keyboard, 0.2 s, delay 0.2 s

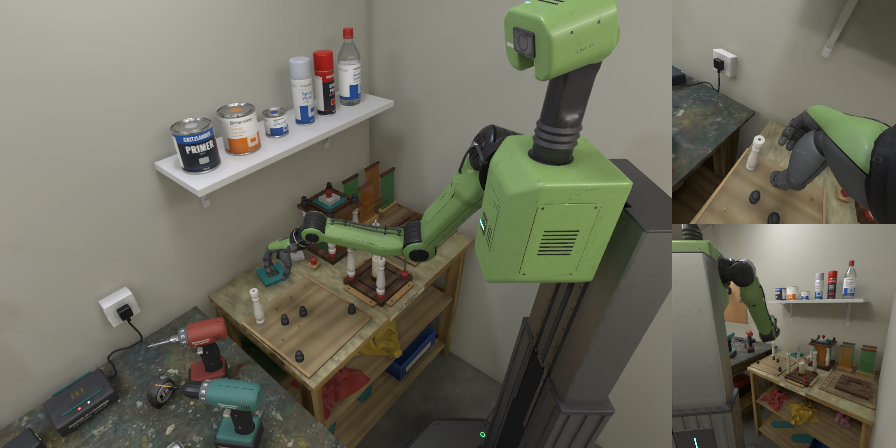R -219 838 927, -19 97 -15, -78 -5 62, 41, tips 14 19 124, 23 74 125, 7 75 125, -10 40 66. Base. Camera 1067, -3 58 81, 100 5 0

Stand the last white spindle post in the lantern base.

B 0 0 3.0
